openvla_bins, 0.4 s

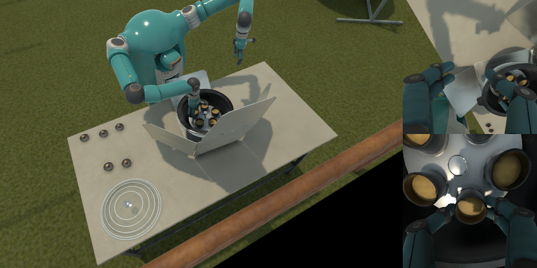R -38 -134 1322, 2 52 86, -38 80 -47, 43, tips 0 -30 145, 12 30 146, -12 30 146. L 210 -434 1262, 0 52 86, 5 85 -52, 51, tips 0 35 146, 12 -33 147, -12 -34 147. Base. Camera 1185, 0 -52 -85

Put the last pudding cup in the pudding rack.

126 127 130 125 128 128 58 128 128 128 128 128 128 128 128 128 128 128 128 128 128 128 104 128 128 128 128 128 128 128 128 128 128 128 128
